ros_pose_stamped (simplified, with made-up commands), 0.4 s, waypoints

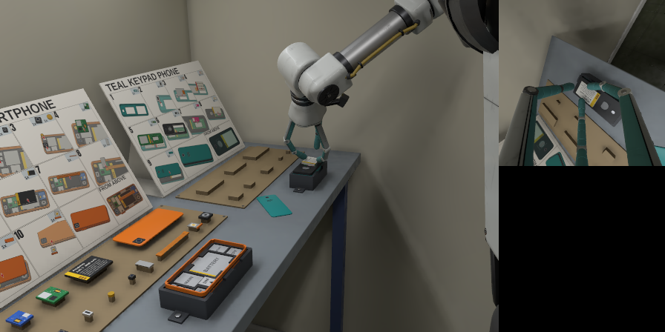R 246 -736 64, -7 -57 -82, 31 77 -56, 32, tips 0 -24 200, 18 9 202, -20 11 202. Base. Camera 204 380 431, 17 -93 -33, -99 -17 -4
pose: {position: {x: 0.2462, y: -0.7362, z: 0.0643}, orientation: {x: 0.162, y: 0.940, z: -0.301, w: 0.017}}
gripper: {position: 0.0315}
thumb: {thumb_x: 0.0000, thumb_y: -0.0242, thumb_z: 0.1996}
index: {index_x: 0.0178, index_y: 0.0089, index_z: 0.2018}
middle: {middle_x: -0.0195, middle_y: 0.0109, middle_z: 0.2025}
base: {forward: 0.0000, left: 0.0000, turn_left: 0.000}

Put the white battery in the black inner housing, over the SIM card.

pose: {position: {x: 0.2454, y: -0.7368, z: 0.0609}, orientation: {x: 0.153, y: 0.937, z: -0.314, w: -0.009}}
gripper: {position: 0.0160}
thumb: {thumb_x: 0.0000, thumb_y: -0.0245, thumb_z: 0.1997}
index: {index_x: 0.0112, index_y: 0.0082, index_z: 0.2002}
middle: {middle_x: -0.0136, middle_y: 0.0101, middle_z: 0.2012}
base: {forward: -0.0001, left: 0.0001, turn_left: 0.000}
